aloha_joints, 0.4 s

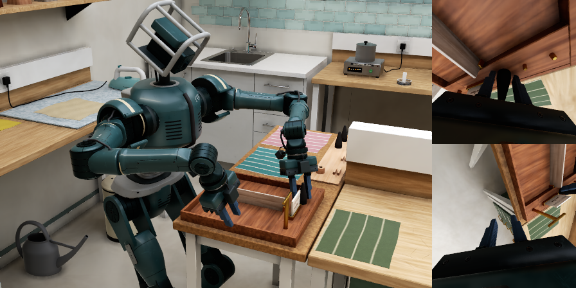R joints 98 55 -91 86 -67 78 -155, 525 -248 1004, 8 43 -90, -10 90 42, 29. L joints 88 33 -88 96 -103 74 -146, 537 90 934, 29 -17 -94, 50 87 0, 37. Torso joints 361. Base. Camera 1212 -1123 1642, -60 71 -36, 76 65 0
[1.529, 0.582, -1.537, 1.676, -1.795, 1.296, -2.550, 0.33, 1.703, 0.968, -1.588, 1.507, -1.166, 1.364, -2.698, 0.26, 0.361, 0.000, 0.000, 0.000]

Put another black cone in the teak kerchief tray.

[1.631, 0.631, -1.473, 1.727, -1.703, 1.412, -2.520, 0.33, 1.704, 0.968, -1.588, 1.507, -1.167, 1.364, -2.697, 0.26, 0.361, 0.000, 0.000, 0.000]
